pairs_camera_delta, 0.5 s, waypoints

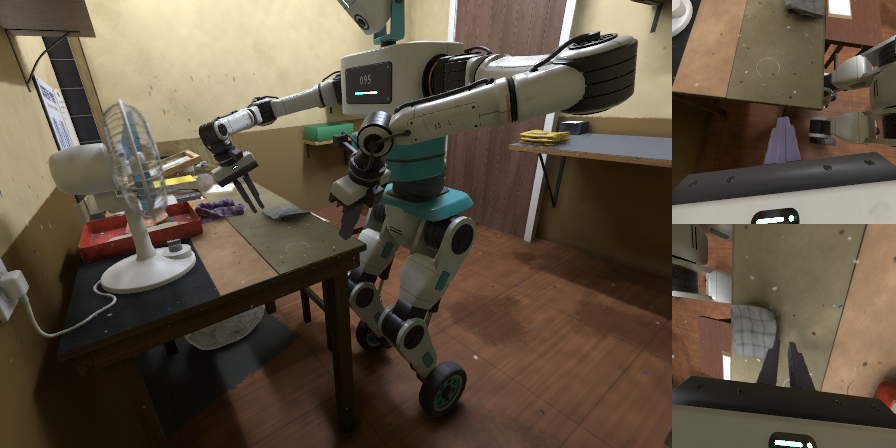R -256 -56 1037, 35 78 52, -77 56 -32, 16. L 23 20 732, -19 67 72, 68 -44 59, 0. Base. Camera 1134, -6 -92 -38

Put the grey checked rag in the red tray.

R: position x=-12 y=-35 z=-2 rotation rx=-12.0 ry=-12.0 rz=+13.0 | L: position x=+0 y=+0 z=+0 grip=+3 | base forward=+0 left=+0 turn_left=+0.0
